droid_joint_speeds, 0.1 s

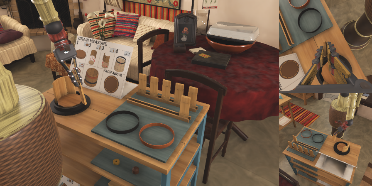R joints -24 18 42 96 -33 43 -13, 468 79 192, -5 -43 -90, -92 38 -13, 9. Torso joints 406. Base. Camera -274 -741 766, 72 46 -51, 53 -85 -1

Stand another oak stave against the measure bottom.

[-0.44, 0.03, 0.00, -0.03, 0.31, 0.13, 0.41, 1.00, 0.000, 0.000, 0.000, 0.00]
